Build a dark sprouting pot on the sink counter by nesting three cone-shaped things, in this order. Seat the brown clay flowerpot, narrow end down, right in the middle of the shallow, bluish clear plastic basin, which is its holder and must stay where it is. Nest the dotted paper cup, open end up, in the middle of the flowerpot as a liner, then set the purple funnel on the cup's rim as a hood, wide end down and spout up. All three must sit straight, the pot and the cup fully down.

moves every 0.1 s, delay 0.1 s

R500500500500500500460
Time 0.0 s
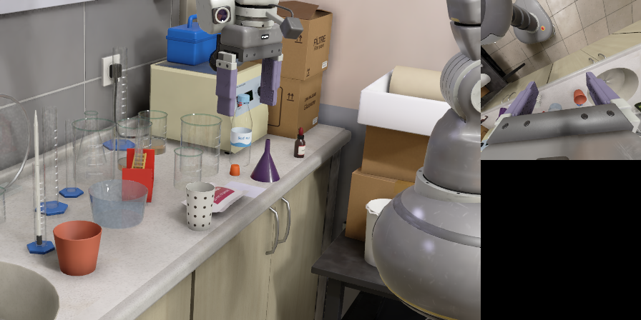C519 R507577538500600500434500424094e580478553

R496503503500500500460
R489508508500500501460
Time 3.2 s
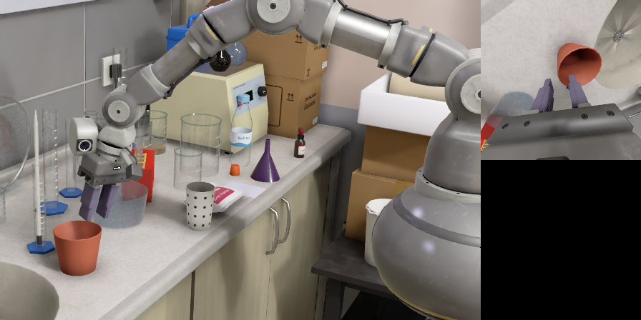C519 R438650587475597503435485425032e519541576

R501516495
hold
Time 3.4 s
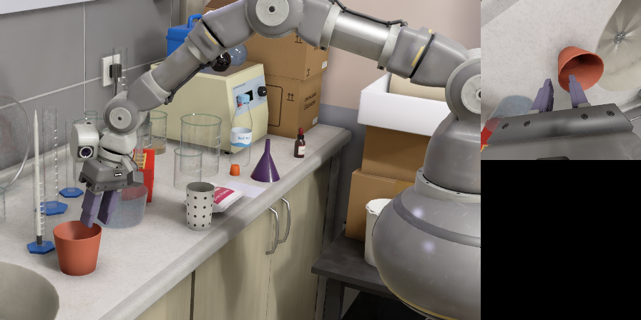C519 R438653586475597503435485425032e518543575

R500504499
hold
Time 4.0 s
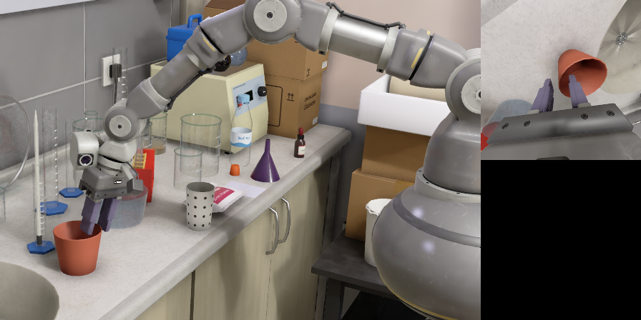C519 R438655585475597503435485425032e518545575

hold
hold
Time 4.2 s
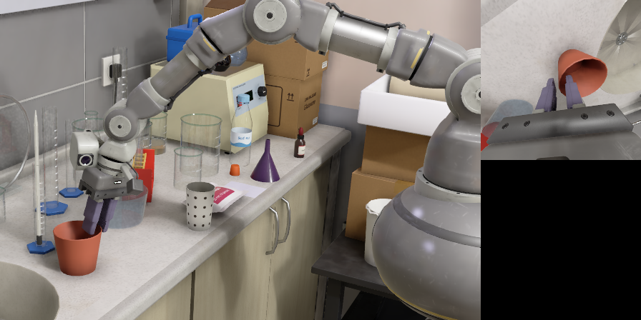C519 R438655585475597503435485425003e518545575

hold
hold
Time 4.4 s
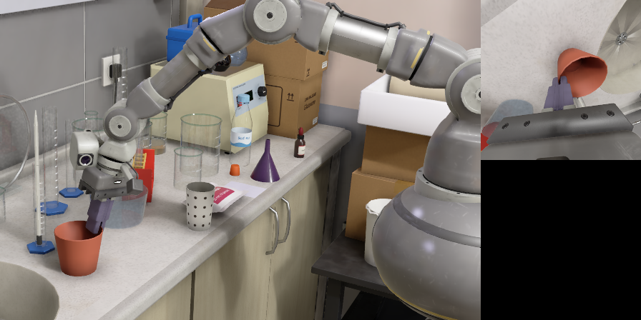C519 R438655585475597502435485425003e518545575

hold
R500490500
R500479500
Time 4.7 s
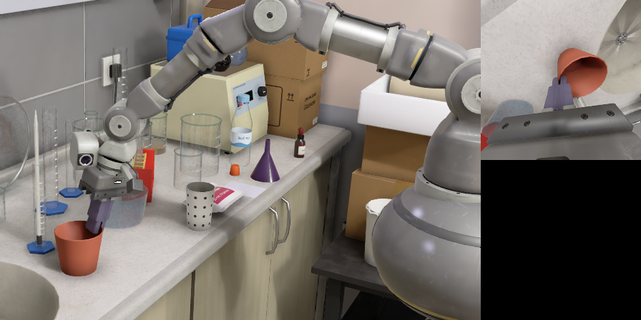C519 R438655585475597503435485425003e518544575

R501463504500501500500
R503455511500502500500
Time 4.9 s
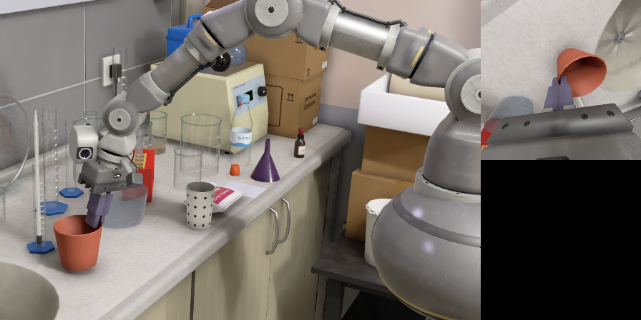C519 R438649585475597503435485425006e519540575

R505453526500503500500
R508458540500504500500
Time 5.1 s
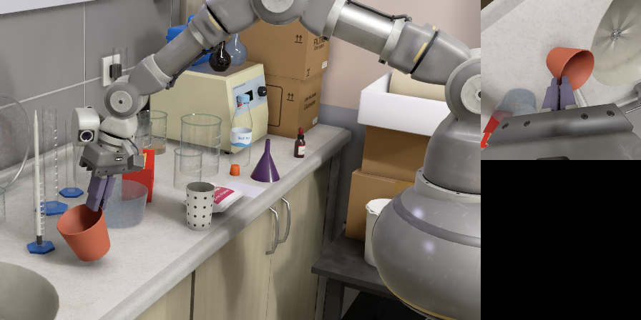C519 R439642588474597503434485426007e520537575

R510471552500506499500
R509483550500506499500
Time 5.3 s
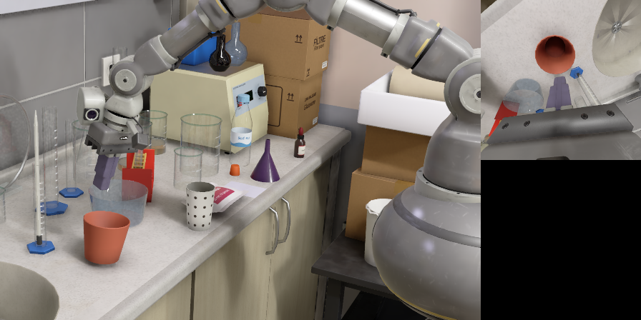C519 R440634596475597504432485428000e523531578

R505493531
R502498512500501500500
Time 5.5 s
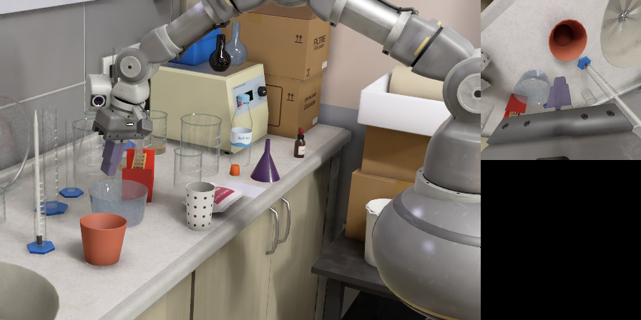C519 R442632605475597505429485431000e525530583

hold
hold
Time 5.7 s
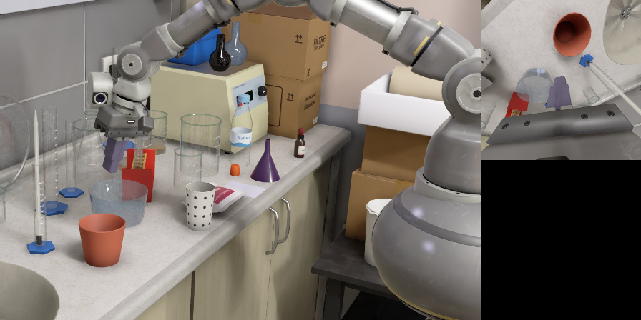C519 R442632606475597505429485431000e526530585

R505500494500499500532
R509503487
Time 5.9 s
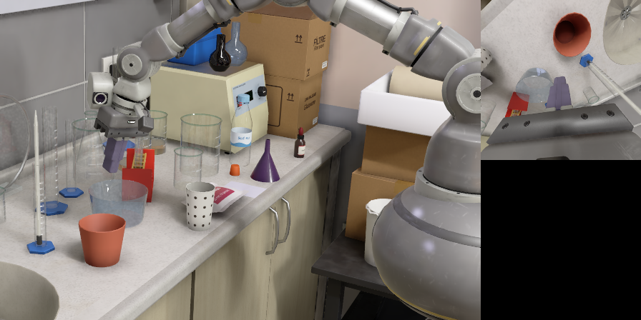C519 R442632606475597505429485431000e526530585

R514510479500497500500
R516519476500495500500
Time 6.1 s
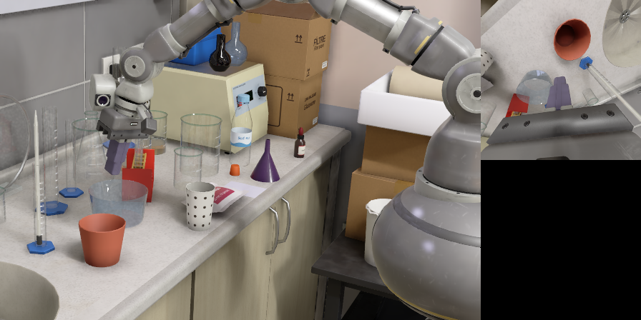C519 R444632603475597505430485430000e526528584

R514527480500494500500
R510532486500495500500
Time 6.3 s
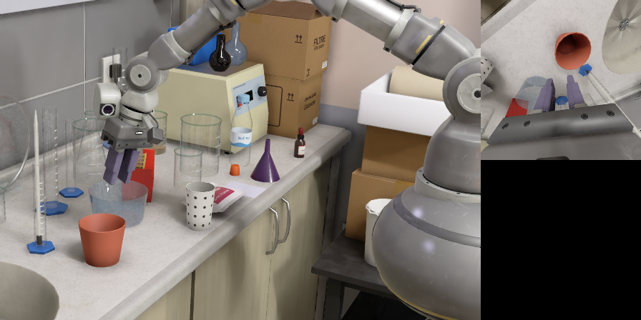C519 R447636599475597504432485428032e527527583

R505528493500497500500
R502520497
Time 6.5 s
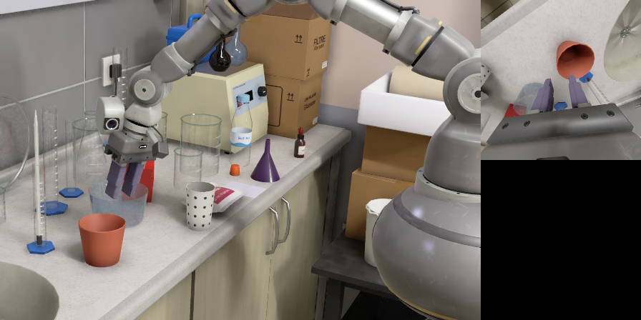C519 R449643597475597503435485426032e526529582

R501510500
hold
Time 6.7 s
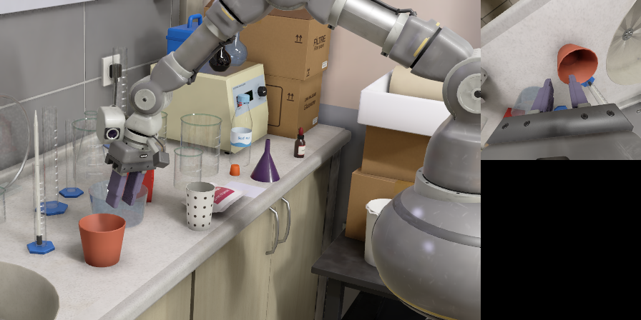C519 R449646596475597503435485425032e524532582

hold
hold
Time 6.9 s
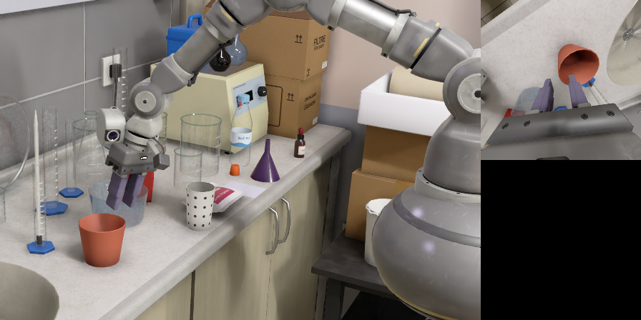C519 R449647596475597503435485425032e524532583

R499509498
R498519497
R498524497
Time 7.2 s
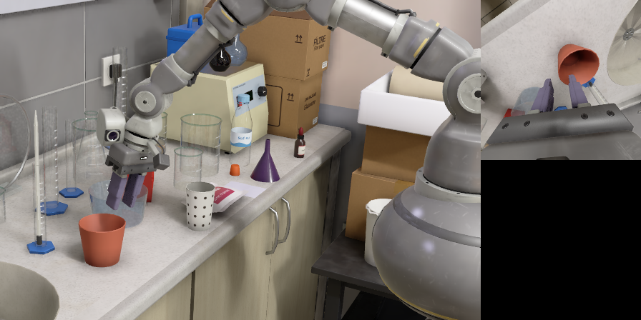C519 R449647596475597503435485425032e524533582

R498520498
R500512498
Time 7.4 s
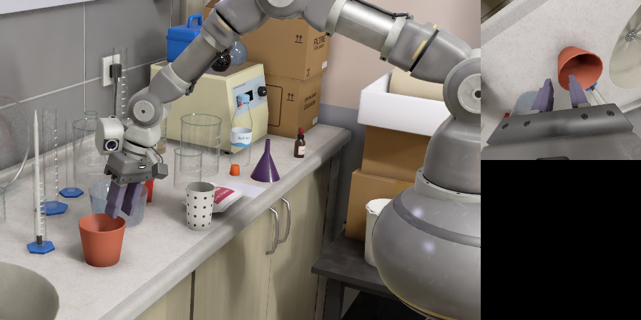C519 R448652596475597503435485425032e522536582

hold
hold
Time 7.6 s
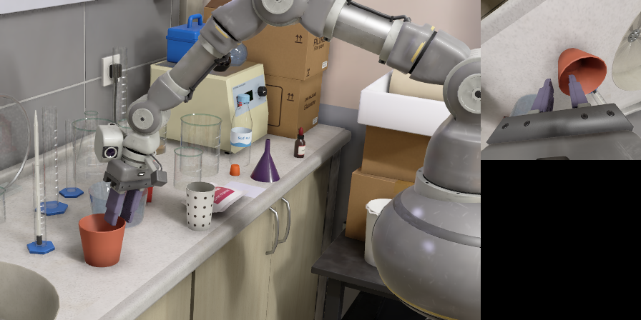C519 R448655595475597503435485425032e522539582

R500499500
hold
R500500500500500500468
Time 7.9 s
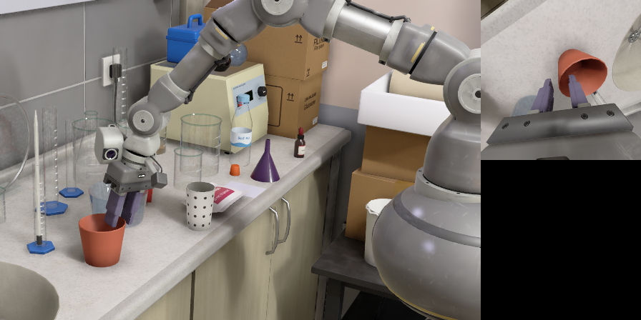C519 R448655595475597503435485425032e522539582

R500500500
hold
R500499500
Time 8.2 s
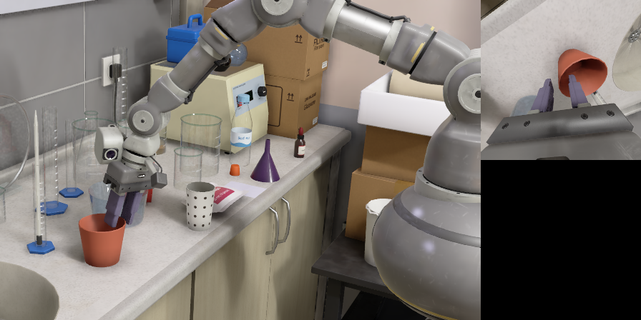C519 R448656595475597503435485425019e522539582

hold
hold
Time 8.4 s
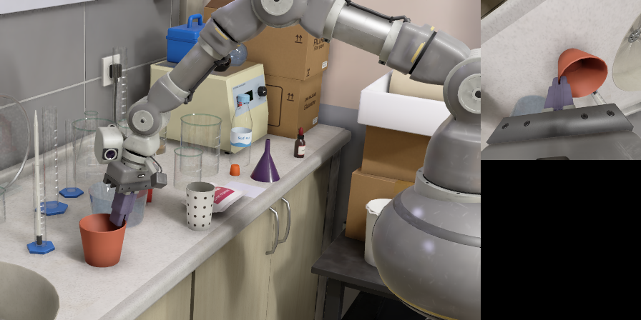C519 R448656595475597503435485425002e522539582

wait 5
R500498500
hold
hold
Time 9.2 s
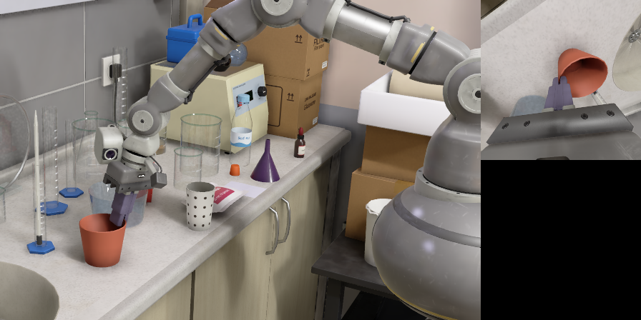C519 R448655595475597503435486425002e522539582

hold
R501492500
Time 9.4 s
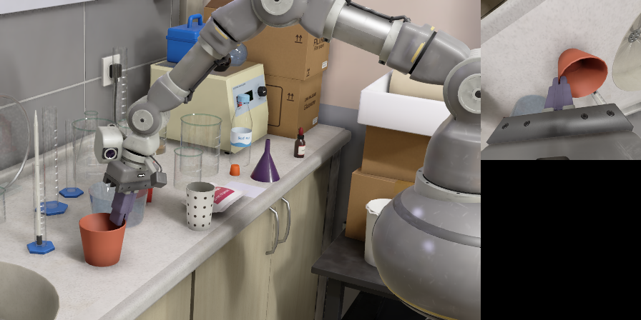C519 R448655595475597503435485425002e522539582

R501482500
R501469502
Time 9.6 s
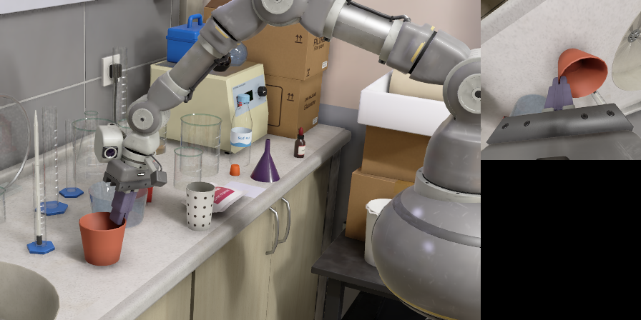C519 R448653595475597503435485425002e522537582

R501460506
R500455517
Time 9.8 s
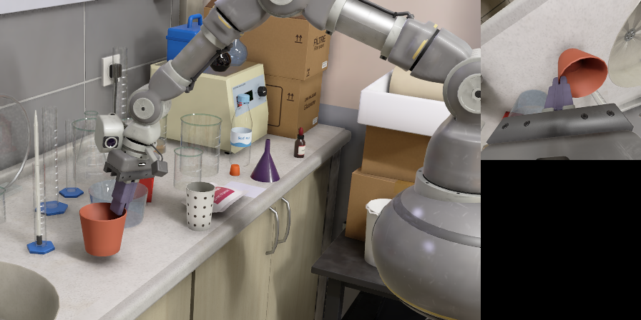C519 R448648596475597503435485425002e523534582

R500457529
R500466543
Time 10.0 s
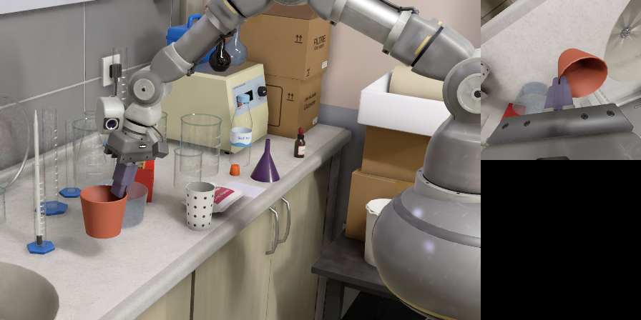C519 R448639599475597503435485425002e526529583

R500476550
R500487555
